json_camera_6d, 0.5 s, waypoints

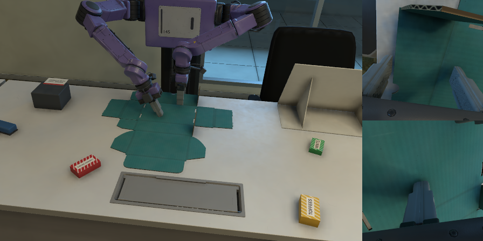R -89 -32 1372, 42 80 42, 90 -32 -30, 0. L 1 -106 1471, -4 84 54, -11 54 -84, 88. Base. Camera 1483, 4 -84 -55
{"right": {"position": [-0.089, -0.032, 1.372], "rotation": [0.111, -0.506, 0.856, 0.899, -0.315, -0.303], "gripper": 0.000}, "left": {"position": [0.001, -0.106, 1.471], "rotation": [0.993, 0.093, -0.072, -0.111, 0.537, -0.836], "gripper": 0.088}, "base": [0.000, 0.000, 0.000]}

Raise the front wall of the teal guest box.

{"right": {"position": [-0.089, -0.022, 1.378], "rotation": [0.104, -0.512, 0.853, 0.904, -0.309, -0.296], "gripper": 0.005}, "left": {"position": [0.002, -0.118, 1.445], "rotation": [0.993, 0.094, -0.073, -0.112, 0.537, -0.836], "gripper": 0.068}, "base": [0.000, 0.000, 0.000]}
